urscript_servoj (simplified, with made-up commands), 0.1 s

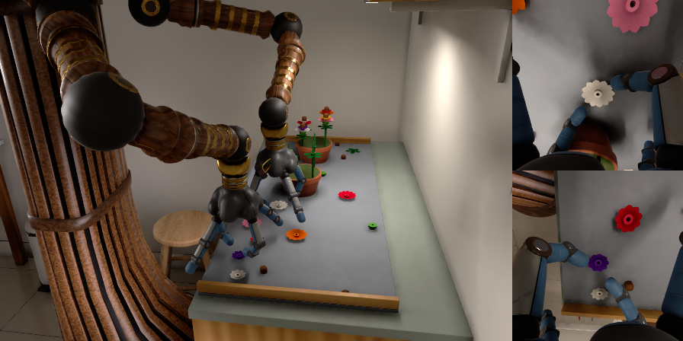R joints 61 83 -129 131 -123 67 -62, 429 -252 876, -1 0 -100, 78 -63 0, 44, tips 0 -32 163, 146 0 157, 0 32 163, -143 0 160. L joints 24 81 -121 114 -115 69 -51, 504 20 870, 4 3 -100, -85 -52 -4, 61, tips 0 40 172, 146 0 158, 0 -40 171, -146 0 157. Torso joints 447. Base. Camera 631 -1174 1511, -15 90 -41, 99 15 -3
right: servoj([1.0599, 1.4421, -2.2465, 2.2814, -2.1455, 1.1781, -1.0734])
right: rq_move(198)
right: set_thumb([0.000, -0.032, 0.163])
right: set_index([0.146, 0.000, 0.157])
right: set_middle([0.000, 0.032, 0.163])
right: set_ring([-0.143, 0.000, 0.160])
left: servoj([0.4268, 1.4077, -2.1031, 1.9859, -2.0012, 1.1971, -0.8924])
left: rq_move(175)
left: set_thumb([0.000, 0.040, 0.172])
left: set_index([0.146, 0.000, 0.158])
left: set_middle([0.000, -0.040, 0.171])
left: set_ring([-0.146, 0.000, 0.157])
set_torso([0.447])
set_base([0.000, 0.000, 0.0000])

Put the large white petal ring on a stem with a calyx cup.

right: rq_move(197)
right: set_middle([0.000, 0.032, 0.162])
right: set_ring([-0.146, 0.000, 0.157])
left: servoj([0.4239, 1.4015, -2.1102, 1.9760, -2.0074, 1.1907, -0.8984])
left: rq_move(174)
left: set_thumb([0.000, 0.041, 0.172])
left: set_middle([0.000, -0.041, 0.172])
left: set_ring([-0.146, 0.000, 0.158])
set_base([0.000, 0.000, -0.0001])
